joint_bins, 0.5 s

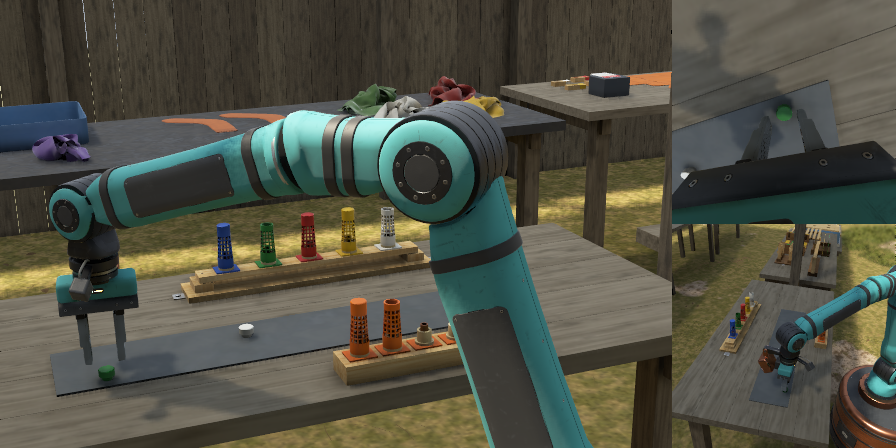R joints -47 14 93 0 73 47, 554 531 46, 0 0 -100, 0 100 0, 36. Camera -786 497 634, 93 -22 -30, -24 -97 -3

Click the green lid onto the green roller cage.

128 129 131 128 124 128 84
